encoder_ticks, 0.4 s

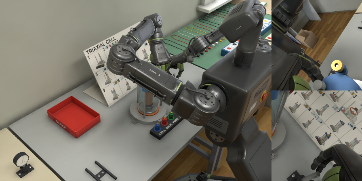R joints 90 55 -95 138 51 -71 70, 388 -132 103, 0 0 -100, 94 34 0, 21, tips 15 29 124, 24 65 126, 7 65 125, -10 40 66, -22 39 59. L joints 108 17 -93 94 137 -116 -124, 341 79 238, 1 2 -100, 89 -46 0, 16, tips 14 -31 124, 24 -60 125, 7 -64 125, -10 -43 56, -22 -41 51. Torso joints 365. Base. Camera -288 909 965, 53 -59 -62, -74 -67 1
3068,2676,962,3619,2628,1237,2849,21,15,29,124,24,65,126,7,65,125,-10,40,66,-22,39,59,3282,2245,992,3113,3606,733,642,16,14,-31,124,24,-60,125,7,-64,125,-10,-43,56,-22,-41,51,365,0,0,2048

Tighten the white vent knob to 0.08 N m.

3068,2676,962,3621,2627,1236,2850,20,15,29,124,24,65,125,7,65,125,-10,40,66,-21,39,60,3312,2245,954,3110,3634,760,643,3,14,-31,124,24,-60,125,7,-65,125,-10,-42,56,-21,-41,51,365,0,0,2048
